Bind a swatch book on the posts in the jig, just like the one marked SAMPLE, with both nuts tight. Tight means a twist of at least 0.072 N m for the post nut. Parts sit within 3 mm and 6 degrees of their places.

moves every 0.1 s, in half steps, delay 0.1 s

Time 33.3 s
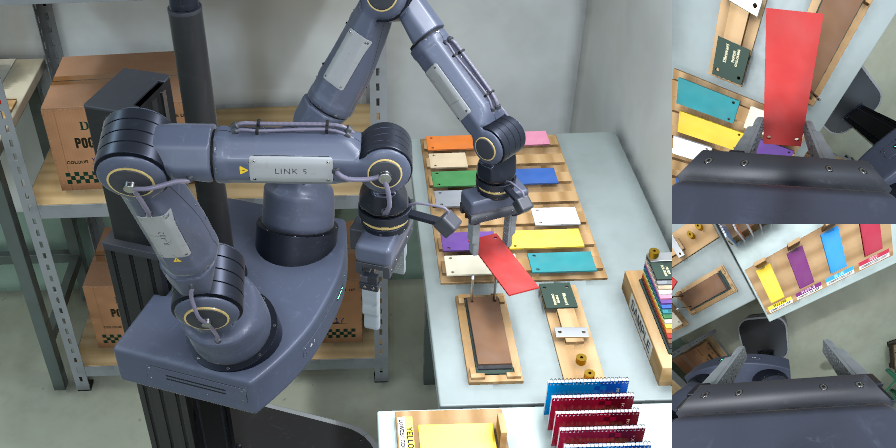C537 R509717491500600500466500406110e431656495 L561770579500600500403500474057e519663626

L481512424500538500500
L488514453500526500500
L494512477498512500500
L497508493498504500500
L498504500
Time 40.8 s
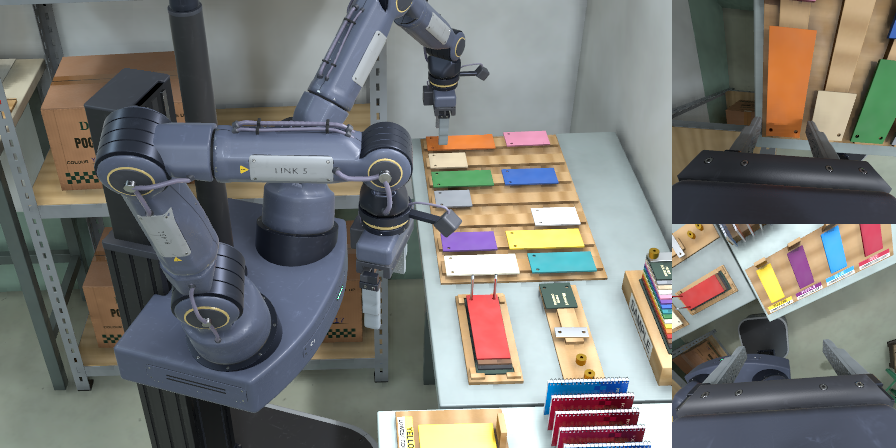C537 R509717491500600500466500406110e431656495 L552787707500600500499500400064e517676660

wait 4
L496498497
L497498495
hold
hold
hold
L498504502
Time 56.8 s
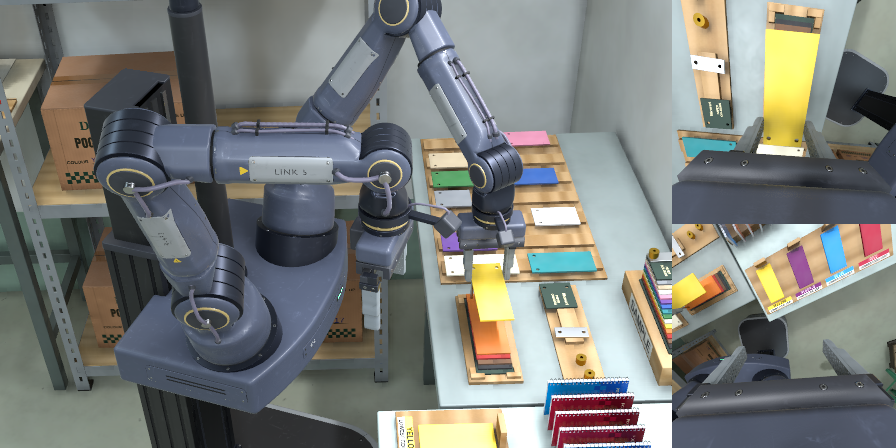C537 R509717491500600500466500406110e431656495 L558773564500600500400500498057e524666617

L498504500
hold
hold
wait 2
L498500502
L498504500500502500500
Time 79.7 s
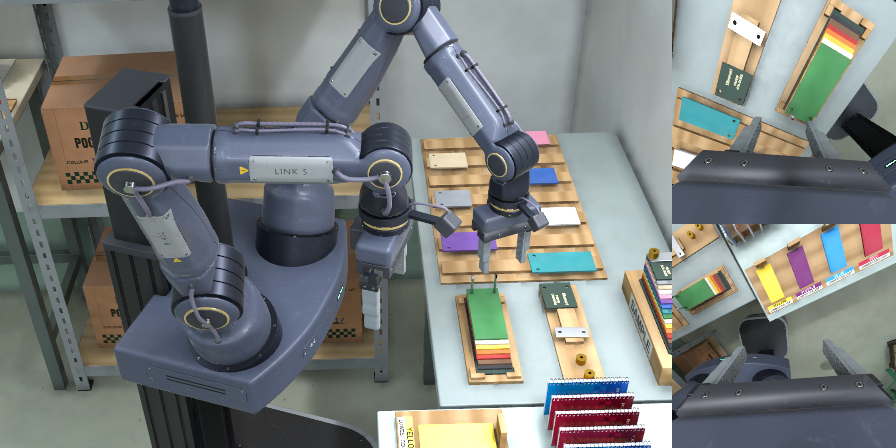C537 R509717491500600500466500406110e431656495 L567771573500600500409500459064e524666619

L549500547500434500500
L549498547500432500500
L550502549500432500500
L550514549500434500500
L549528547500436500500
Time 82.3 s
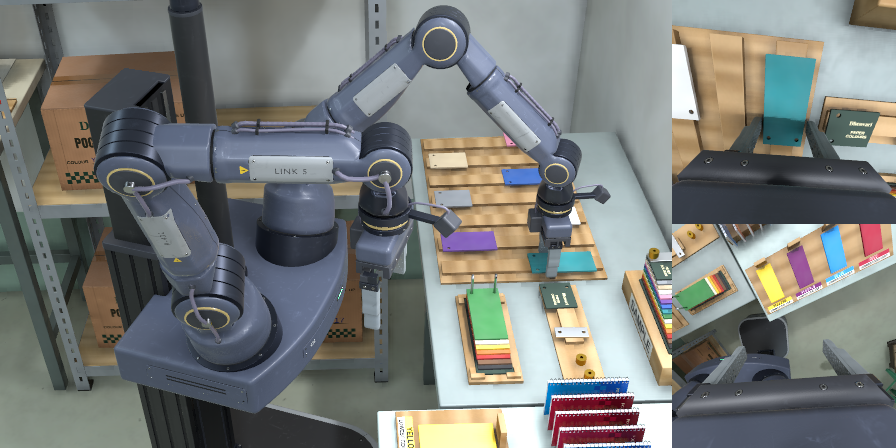C537 R509717491500600500466500406110e431656495 L592792596500600500500500400064e539680616

hold
hold
hold
hold
L496488499500504500500
L492474497500508500500
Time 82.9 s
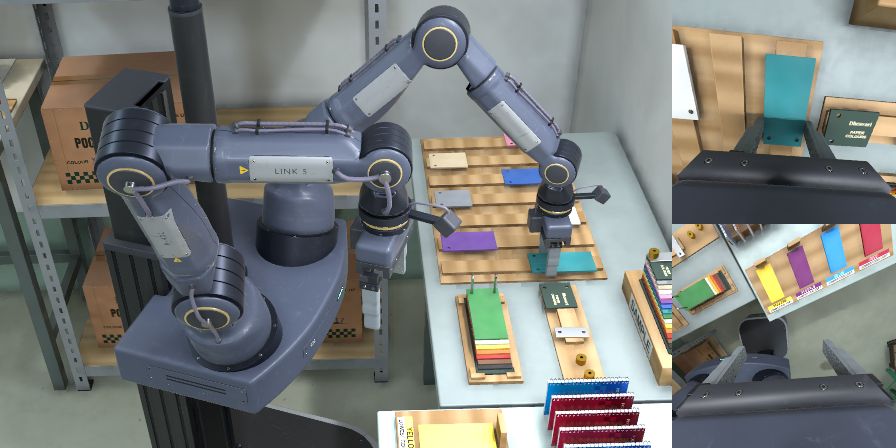C537 R509717491500600500466500406110e431656495 L592792596500600500500500400057e539680616

L480448484500522500500
L468428472500538500500
L458420462500552500500
L451424457500562500500
L449448456500562500500
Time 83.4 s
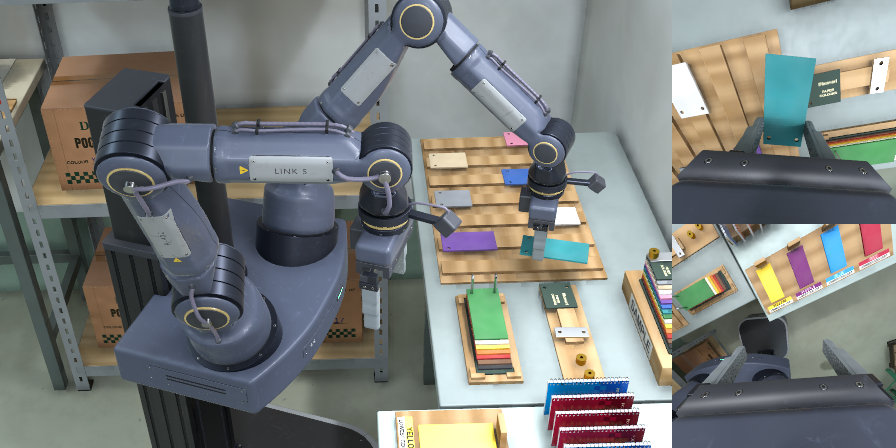C537 R509717491500600500466500406110e431656495 L586778590500600500472500404057e531671619

L449470455500564500500
L449488455500564502500
L449496455500564502500
L449498455500564500500
L449498456500562500500
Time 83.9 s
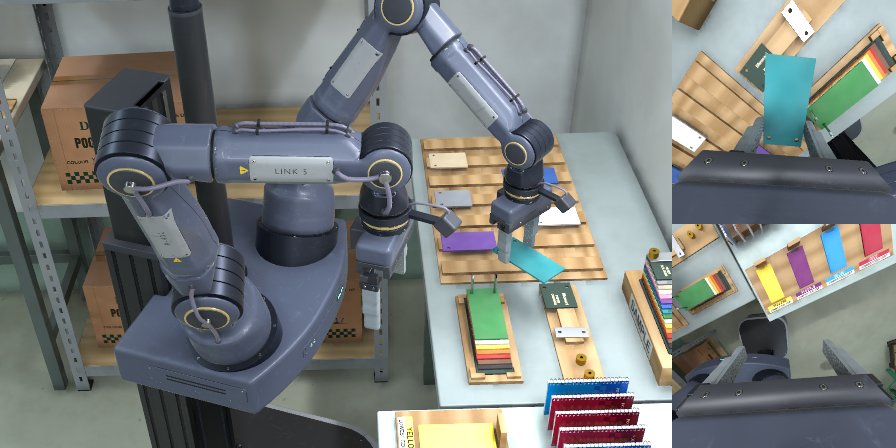C537 R509717491500600500466500406110e431656495 L571770577500600500419500442057e524666620

L451500457500562500500
L453502457500562500500
L458508464500550500500
L466512472500538500500
L480514484500524500500
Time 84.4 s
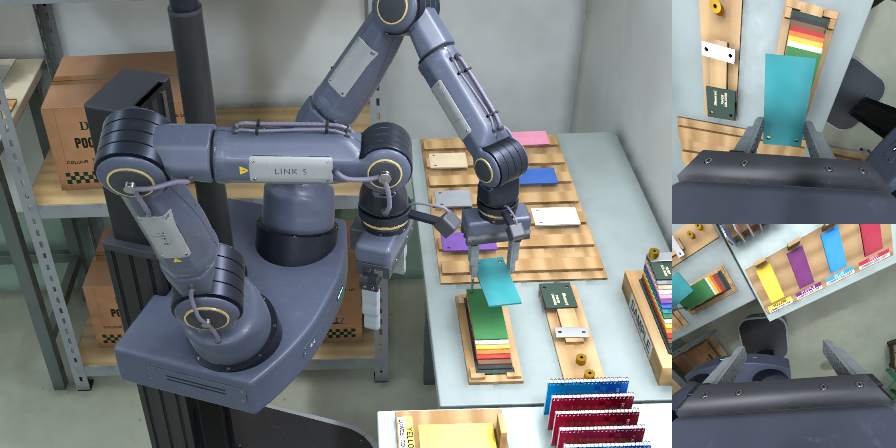C537 R509717491500600500466500406110e431656495 L560771566500600500401500488057e524666618

L491512492498512500500
L494508499
L498504502
hold
hold
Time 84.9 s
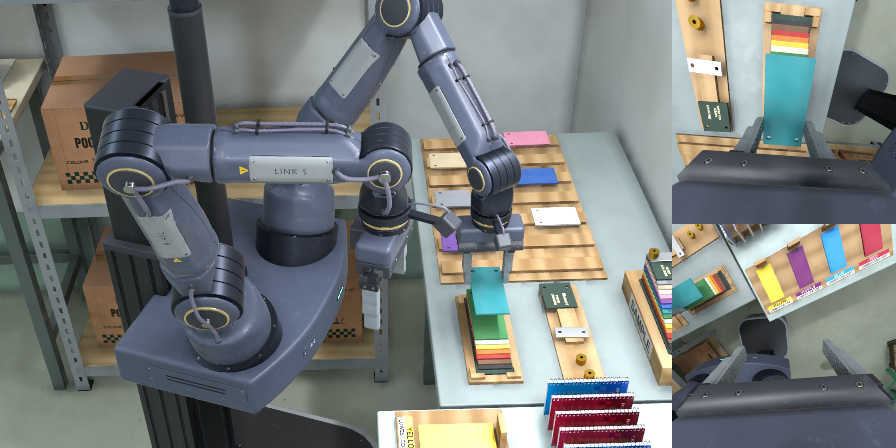C537 R509717491500600500466500406110e431656495 L557774564500600500400500500057e525667617

hold
L498500500
L498504500
L498506502502500500500
L498506502
hold
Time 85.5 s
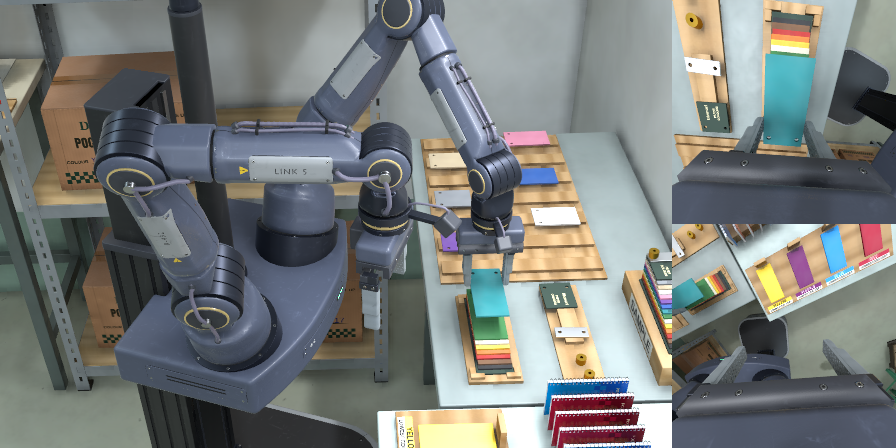C537 R509717491500600500466500406110e431656495 L557775564500600501400500500057e526667616

hold
hold
L498504500
L498512500
L498524502
L500534502
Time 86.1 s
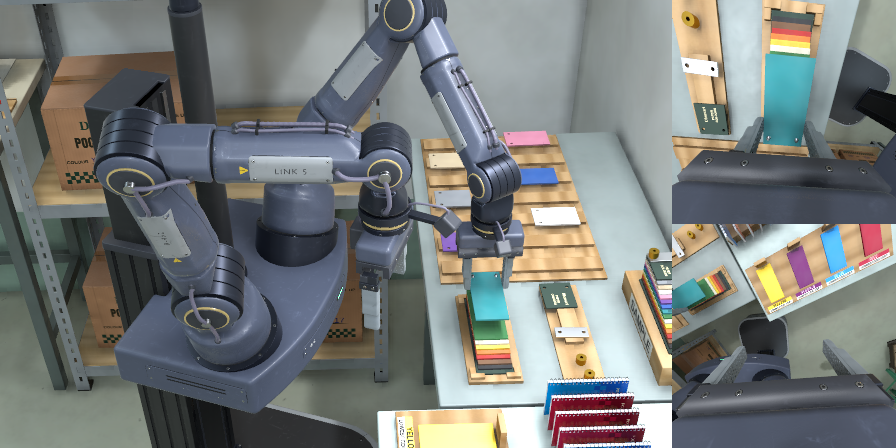C537 R509717491500600500466500406110e431656495 L557777564500600501400500500057e527668615

L500536502
L498532502
L498520502498500500500
L498510502498500500510
L500502502500500500507
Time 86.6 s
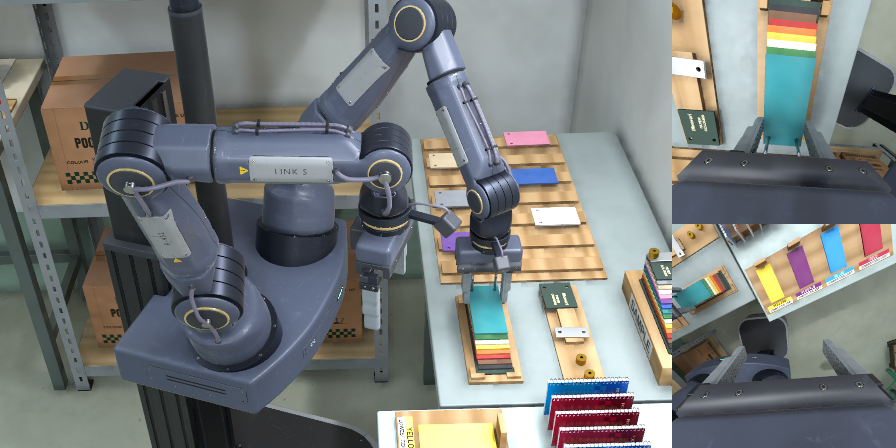C537 R509717491500600500466500406110e431656495 L557785564500600500400500500057e530671612

hold
hold
hold
hold
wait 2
L498486500
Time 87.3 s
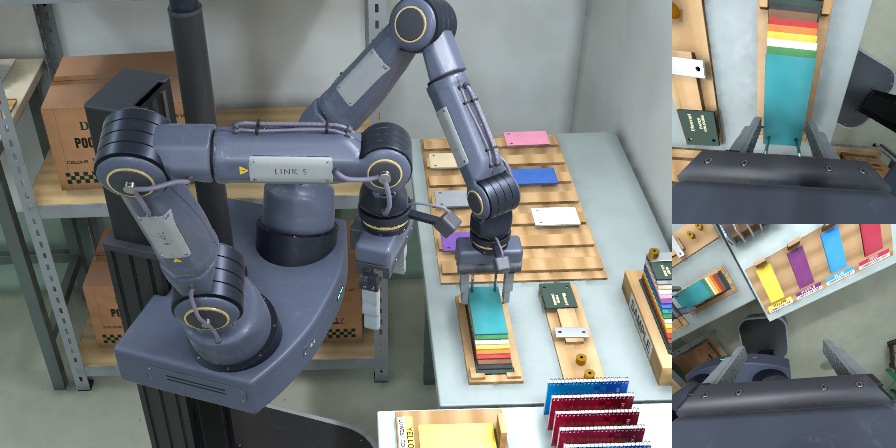C537 R509717491500600500466500406110e431656495 L557786564500600500400500500064e531671612

L498472502
L498450502
L501436508500496500500
L509446530500488500500
L516466558500476500500
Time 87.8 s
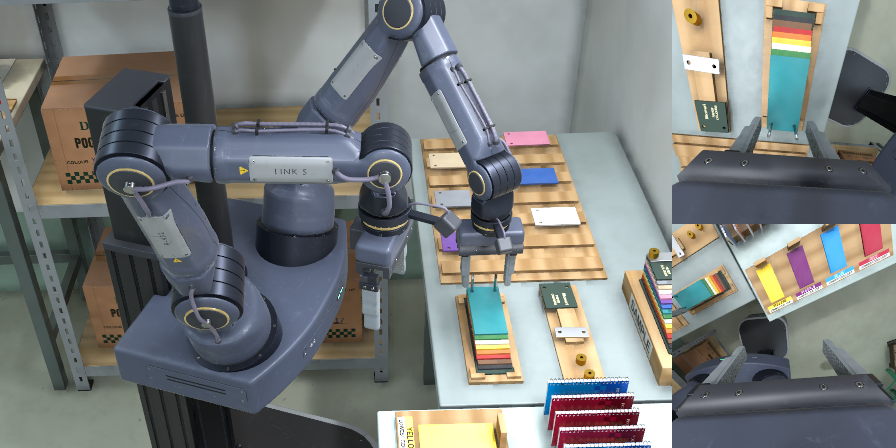C537 R509717491500600500466500406110e431656495 L557776564500600500400500499064e526667616

L526484594500460500500
L536494620500450500500
L538498631500446500500
L540500633500444500500
L540500633500444500500
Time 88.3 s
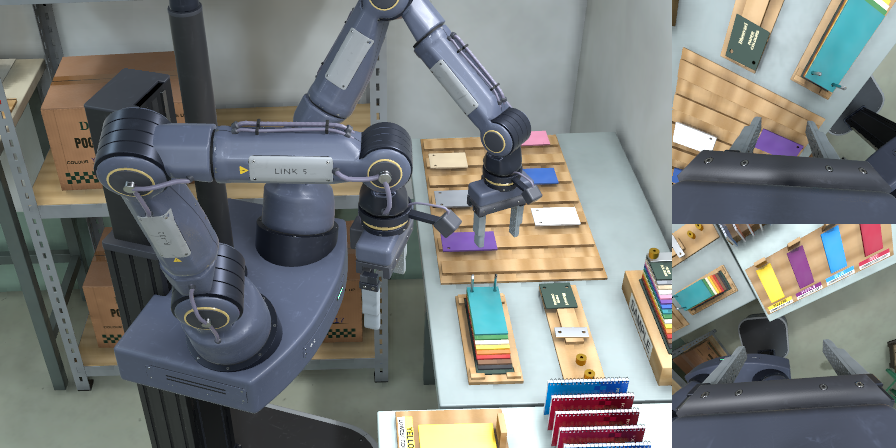C537 R509717491500600500466500406110e431656495 L567772594500600500410500457064e519664629

L541498635500442500500
L539498635500442500500
L540498631500444500500
L540500631502444498500
L539502635502444498500
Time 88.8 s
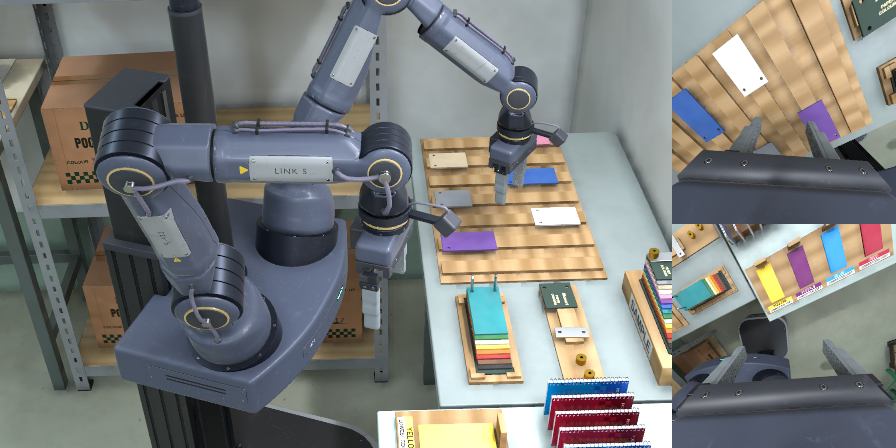C537 R509717491500600500466500406110e431656495 L578771630500600499445499417064e516665639

L539514635500444500500
L538526629500446500500
L533538613502452500500
L526544592502460498500
L516542558500474498500
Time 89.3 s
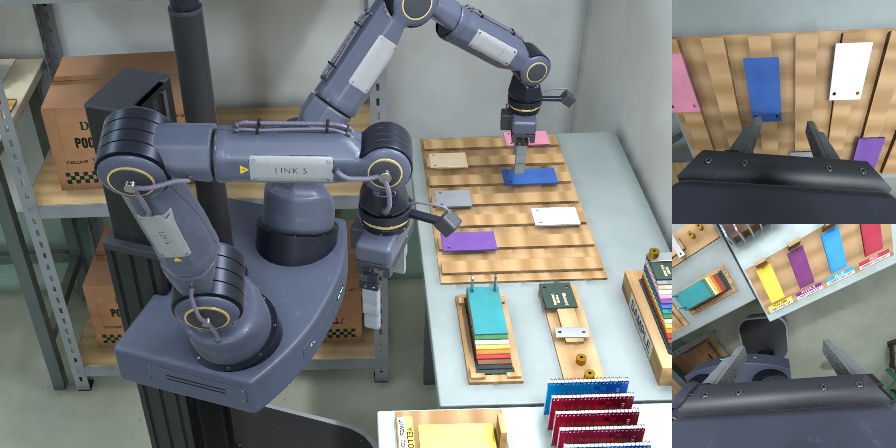C537 R509717491500600500466500406110e431656495 L589778664499600500491500400064e526674645

L507536530500488498500
L503524509500496498500
L500516500
L498508498
L498504498
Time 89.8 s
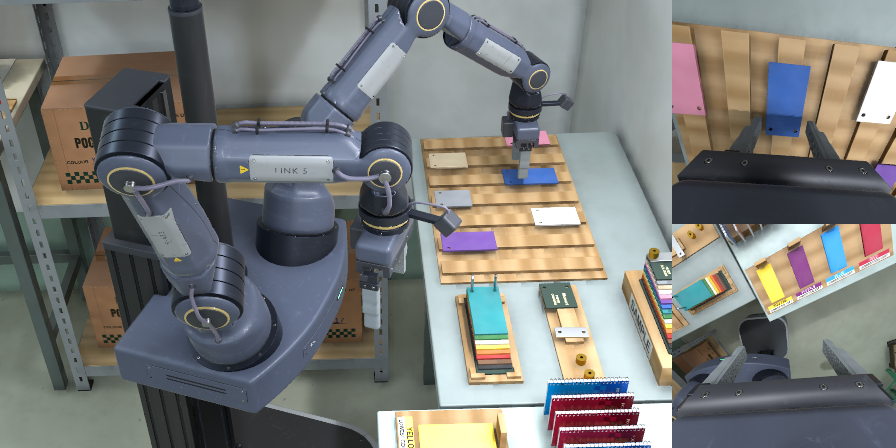C537 R509717491500600500466500406110e431656495 L590786670500600499501499400064e532680649

hold
hold
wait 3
L498496498
hold
hold
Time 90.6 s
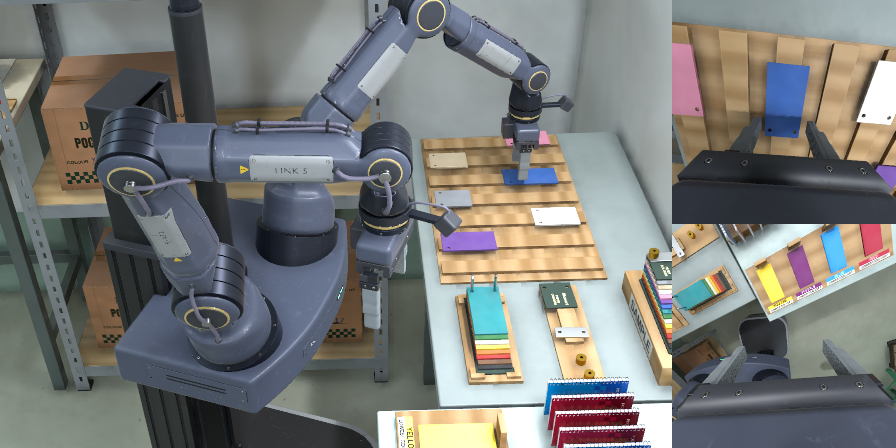C537 R509717491500600500466500406110e431656495 L591787670500600500500500400064e532680648

hold
L498504500
L498510500502502500500
L498520500
L498524498
L498518500
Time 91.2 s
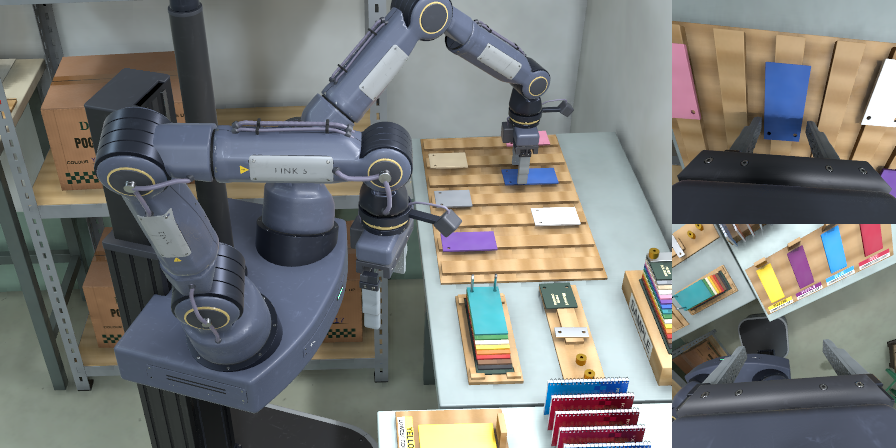C537 R509717491500600500466500406110e431656495 L591790670500600500499500400064e533682648

L498510500
hold
hold
L498498500500500500483
hold
hold
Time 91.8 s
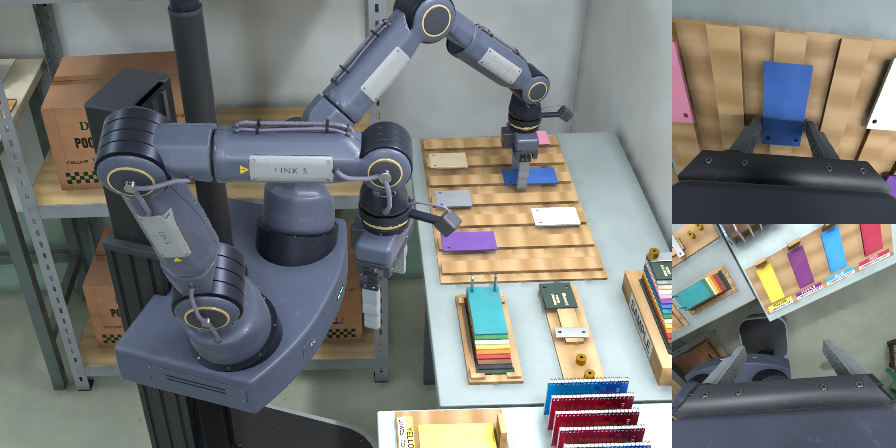C537 R509717491500600500466500406110e431656495 L591792670500600500499500400064e534683649

hold
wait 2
L497490495500502500500
L494476487500506500500
L487452461500516500500
L478432431500528500500
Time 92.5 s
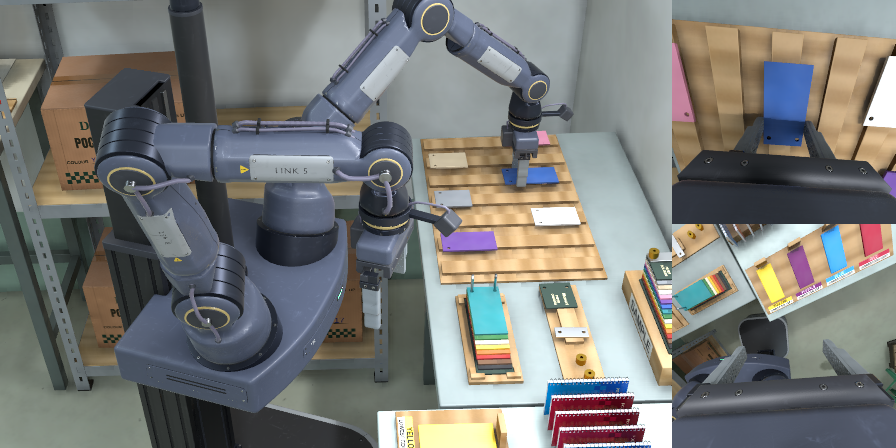C537 R509717491500600500466500406110e431656495 L590790669500600500497500400057e533682648

L470424407500538500500
L464426390500546500500
L462442384500550502500
L460460381500552502500
L460480381500550502500
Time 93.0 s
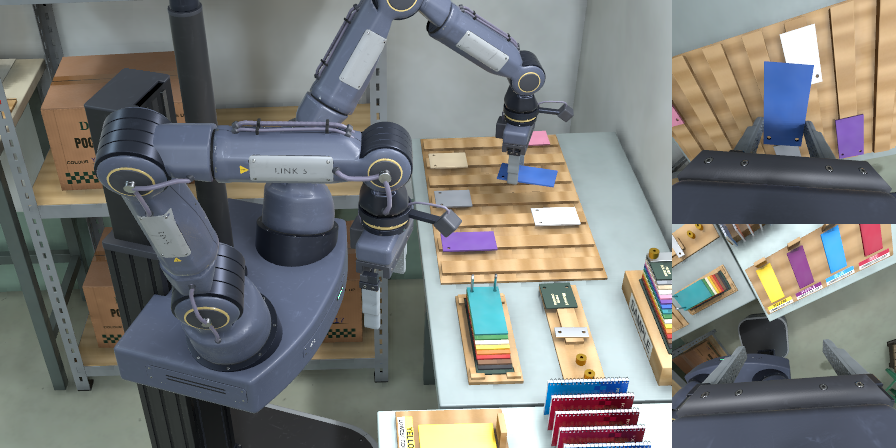C537 R509717491500600500466500406110e431656495 L583772643500600501461501408057e519667641

L462492384500548500500
L464498384498548500500
L464500384498550500500
L462500384500550500500
L460498381500550500500
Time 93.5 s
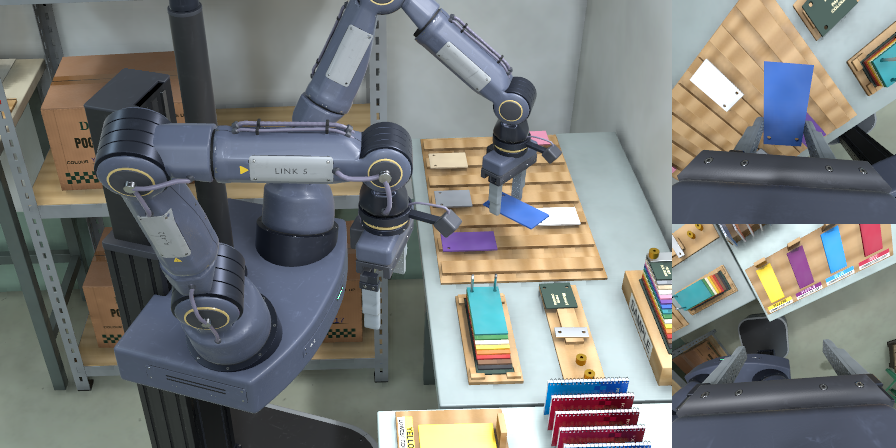C537 R509717491500600500466500406110e431656495 L572770611500600500423500436057e515663635

L462498384500550502500
L462500384500550502500
L463500388498548500500e527510462
L464502392498544500500e527514460
L472508414498536500500
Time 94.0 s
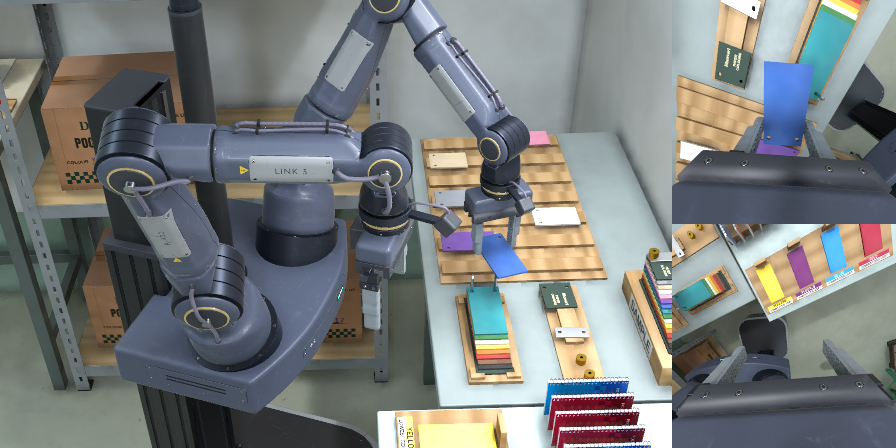C537 R509717491500600500466500406110e431656495 L562770579500600501402500478057e520664625

L479514435500528500500
L488512465500516500500
L493512484
L497508495498502500500
hold
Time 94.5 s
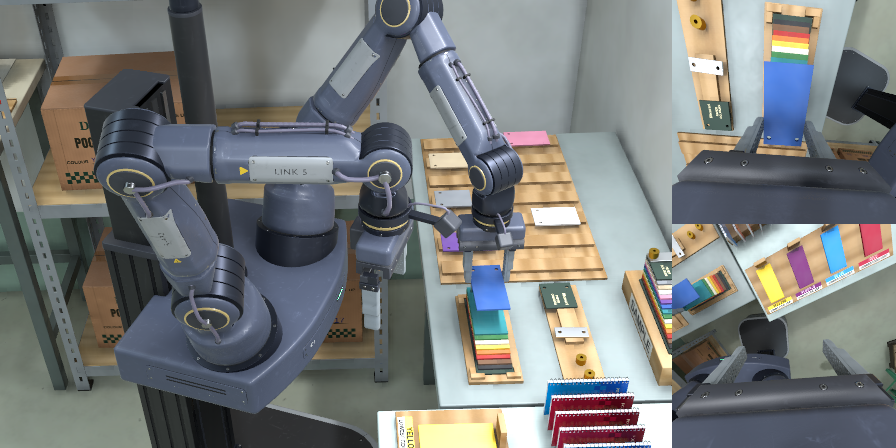C537 R509717491500600500466500406110e431656495 L557773564500600501400500500057e525667617

hold
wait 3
L499500504
hold
hold
hold
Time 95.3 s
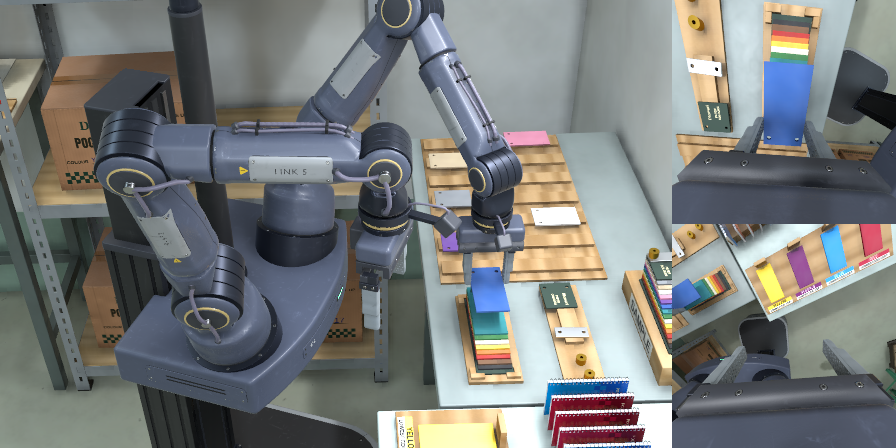C537 R509717491500600500466500406110e431656495 L557774564500600500400500500057e526667617

L498502502
L500504502500502500500
L500506502
L498506502
hold
hold
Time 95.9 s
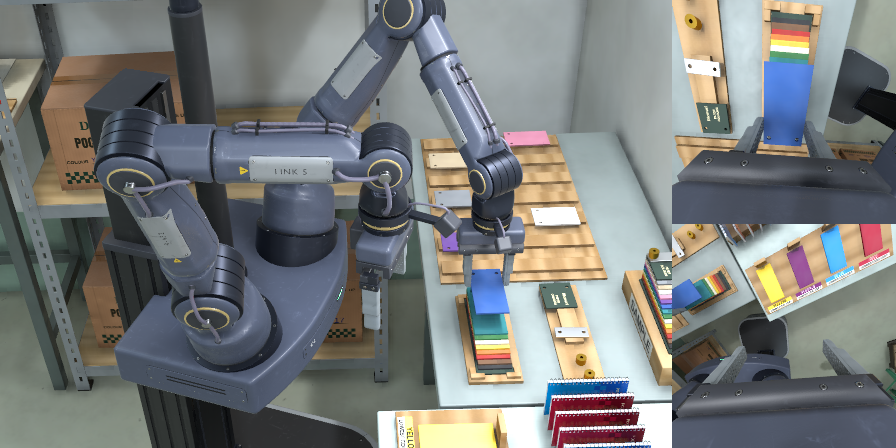C537 R509717491500600500466500406110e431656495 L557776564500600500400500501057e526668616

hold
L500508500
L500520502
L498532502
L498540502
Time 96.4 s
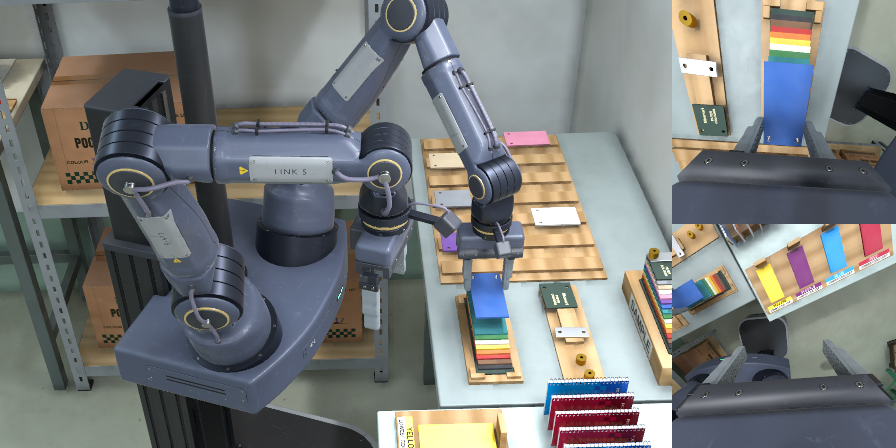C537 R509717491500600500466500406110e431656495 L557779564500600500400500501057e527669615

L500532500
L500518500500500500510
L498506502500500500507
hold
hold
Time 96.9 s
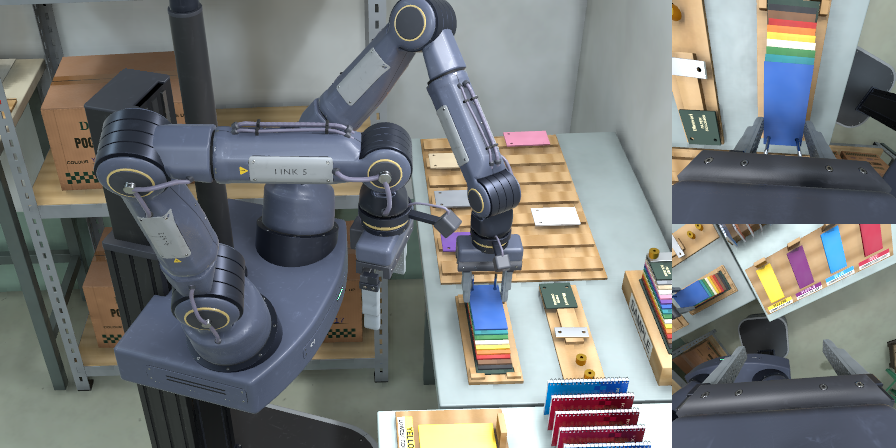C537 R509717491500600500466500406110e431656495 L557785564500600500400500501057e531671613

hold
hold
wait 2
L498486500
L498472502
L500452502
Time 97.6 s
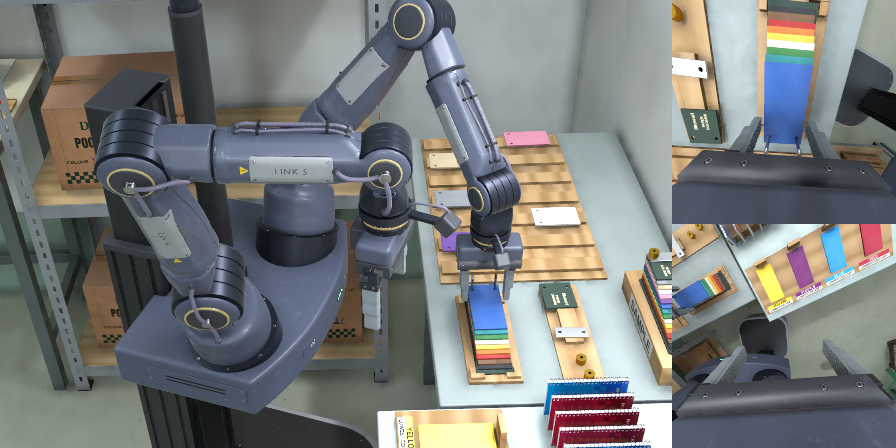C537 R509717491500600500466500406110e431656495 L557784564500600500400500501064e530671613

L499438506500496500500
L497450518500484500500
L494470535500470500500
L492486556500454500500
L490494567500440500500
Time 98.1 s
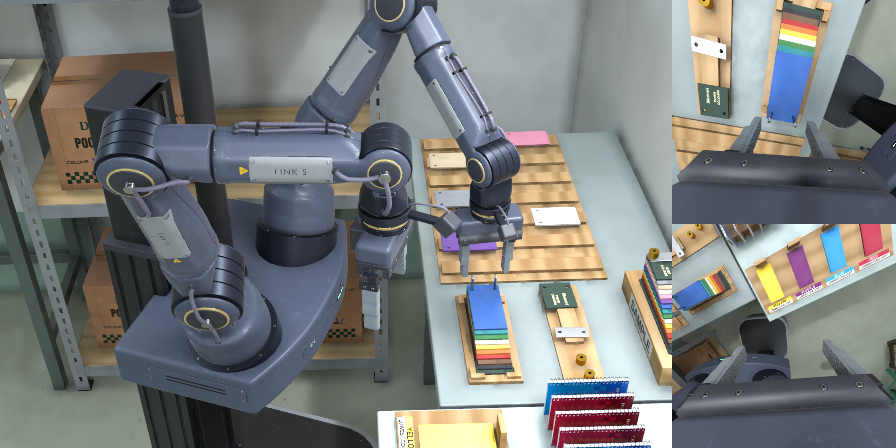C537 R509717491500600500466500406110e431656495 L557772569500600500401500485064e523665619

L489500573500436500500
L489500573500434500500
L489500573500434500500
L489498573500436500500
L489500573500436500500
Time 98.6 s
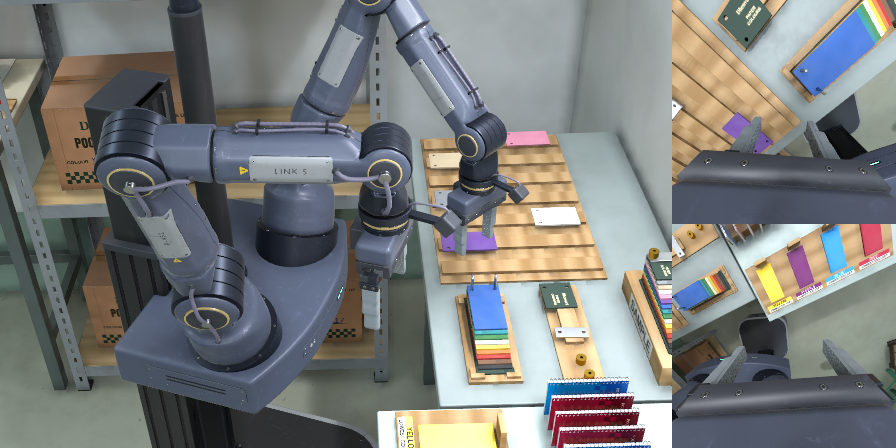C537 R509717491500600500466500406110e431656495 L554772589500600500428500431064e513661628

L489504575502434500500
L489516573502434500500
L490528569500438500500
L491538563500446500500
L491542549500456500500
